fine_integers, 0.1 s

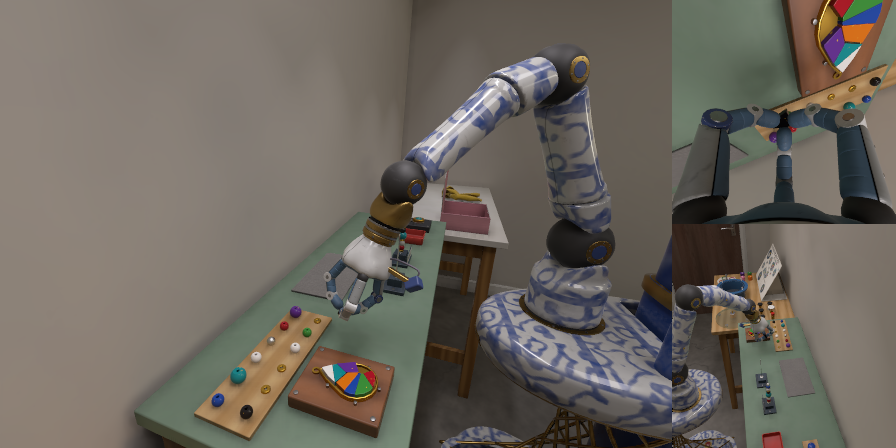R 503 237 71, 34 18 -92, 73 57 38, 11, tips 0 -14 133, 12 7 133, -11 7 133. Base. Camera 397 710 405, 24 -92 -32, -97 -25 1
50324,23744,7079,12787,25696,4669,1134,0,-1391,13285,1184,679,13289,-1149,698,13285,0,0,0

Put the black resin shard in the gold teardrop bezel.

47638,28428,6527,8630,28604,2681,0,0,-1157,13103,852,475,13056,-829,480,13050,9,9,0
